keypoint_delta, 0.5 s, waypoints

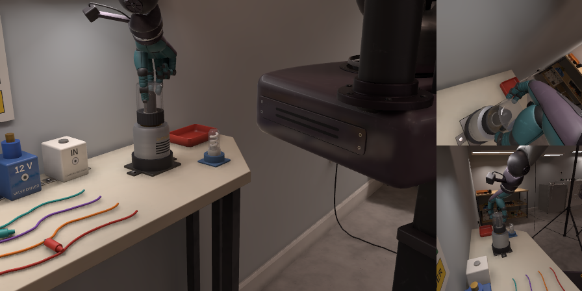R -147 215 1018, -1 100 0, 12 0 99, 64, tips 15 7 124, 24 86 125, 6 86 125, -10 40 66, -21 39 59. Camera 386, 0 31 95, 100 0 0

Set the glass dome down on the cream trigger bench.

R499501499437501562570500438t500500500i500500500m500500500r500500500l500500500
